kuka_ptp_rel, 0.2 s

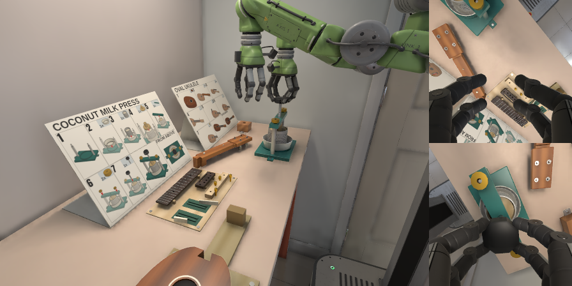R joints -17 -19 82 54 109 161 151, 465 -79 219, 0 0 -100, 90 -43 0, 29, tips 19 -22 146, 18 24 146, -18 23 146, -18 -23 146. L joints -8 -1 89 28 114 155 75, 535 133 269, 0 0 -100, -68 74 0, 36, tips 19 26 147, 18 -26 147, -18 -26 146, -18 26 146. Torso joints 839. Base. Camera 319 880 440, 38 -84 -40, -91 -41 -1

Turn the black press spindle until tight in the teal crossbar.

R: PTP_REL {A1 -0.03, A2 0.60, A3 -1.14, A4 0.98, A5 -1.79, A6 1.90, A7 4.58}
R: GRIP(30.9)
R: SET_thumb({thumb_x -0.1, thumb_y -2.3, thumb_z 0.0})
R: SET_index({index_x 0.0, index_y 3.1, index_z 0.1})
R: SET_middle({middle_x 0.0, middle_y 3.2, middle_z 0.1})
R: SET_ring({ring_x 0.0, ring_y -3.2, ring_z 0.1})
L: GRIP(36.4)
